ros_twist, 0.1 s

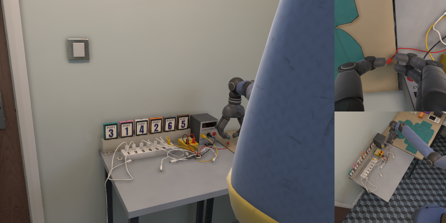R 748 -797 50, 0 0 -100, 50 87 0, 19, tips 0 -21 158, 15 20 160, -15 20 160. Base. Camera 48 349 602, 67 -67 -31, -70 -72 4

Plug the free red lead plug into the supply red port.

twist: {linear: {x: 0.000, y: 0.000, z: 0.000}, angular: {x: 0.00, y: 0.00, z: 0.00}}
gripper: {position: 0.018}
thumb: {thumb_x: 0.000, thumb_y: 0.000, thumb_z: 0.000}
index: {index_x: 0.000, index_y: 0.000, index_z: 0.000}
middle: {middle_x: 0.000, middle_y: 0.000, middle_z: 0.000}
cmd_vel: {linear: {x: 0.000, y: 0.000}, angular: {z: 0.00}}
